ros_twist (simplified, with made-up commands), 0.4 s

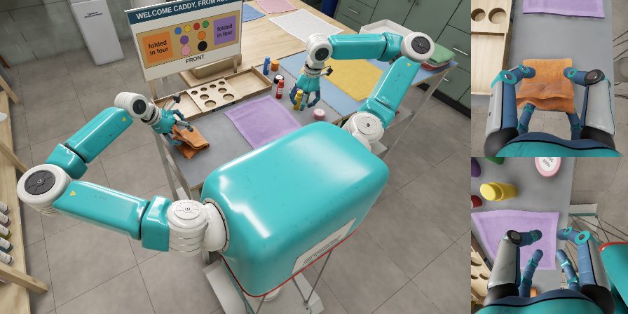R 313 -301 123, 1 0 -100, -69 73 0, 36, tips 0 -25 123, 25 0 123, 0 25 123, -25 0 123. L 440 129 91, 3 -60 -80, -68 -60 42, 61, tips 0 37 123, 37 0 123, 0 -37 123, -37 0 123. Base. Camera -200 326 747, 53 -35 -78, -53 -85 2

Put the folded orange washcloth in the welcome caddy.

right_twist: {linear: {x: 0.000, y: 0.000, z: 0.000}, angular: {x: 0.00, y: 0.00, z: 0.00}}
right_gripper: {position: 0.036}
right_thumb: {thumb_x: 0.000, thumb_y: 0.000, thumb_z: 0.000}
right_index: {index_x: 0.000, index_y: 0.000, index_z: 0.000}
right_middle: {middle_x: 0.000, middle_y: 0.000, middle_z: 0.000}
right_ring: {ring_x: 0.000, ring_y: 0.000, ring_z: 0.000}
left_twist: {linear: {x: -0.005, y: -0.021, z: -0.006}, angular: {x: 0.70, y: 0.04, z: 0.00}}
left_gripper: {position: 0.060}
left_thumb: {thumb_x: 0.000, thumb_y: 0.000, thumb_z: 0.000}
left_index: {index_x: 0.000, index_y: 0.000, index_z: 0.000}
left_middle: {middle_x: 0.000, middle_y: 0.000, middle_z: 0.000}
left_ring: {ring_x: 0.000, ring_y: 0.000, ring_z: 0.000}
cmd_vel: {linear: {x: 0.000, y: 0.000}, angular: {z: 0.000}}
